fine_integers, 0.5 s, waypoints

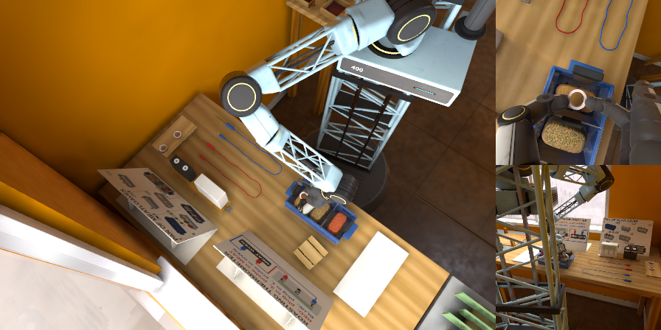R 459 -76 81, -4 -43 -90, -100 -1 5, 25, tips 0 -27 158, 30 106 172, 0 21 160, -30 96 176. Base. Camera 950 11 1526, -33 -22 -92, -43 90 -6
45935,-7595,8118,19775,-19340,3899,2522,0,-2713,15834,3034,10585,17170,0,2139,16028,-3034,9644,17551,0,0,0

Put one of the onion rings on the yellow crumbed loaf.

45902,-7584,6943,19815,-19351,3912,2704,0,-2810,15841,3034,10680,17174,0,2235,16028,-3034,9695,17502,13,-3,-1
